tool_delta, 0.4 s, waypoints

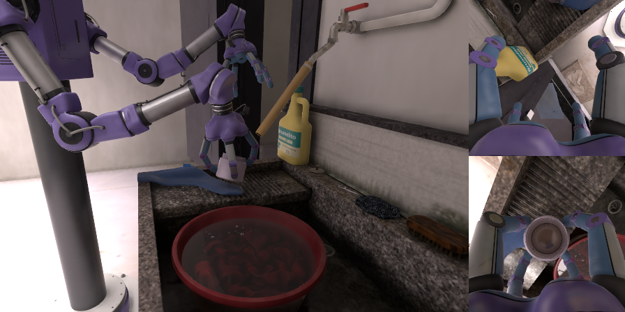R -7 293 821, 14 97 20, 13 18 -97, 90, tips 0 -55 179, 54 0 179, 0 55 179, -55 0 179. L 49 66 1095, 20 95 -25, -89 7 -44, 195, tips 0 110 179, 110 0 179, 0 -110 179, -110 0 179. Camera 519, 0 31 95, 100 0 0

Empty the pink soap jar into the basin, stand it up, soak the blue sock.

R569459524513523523485t500511497i484499496m500483495r519500494 L500500500
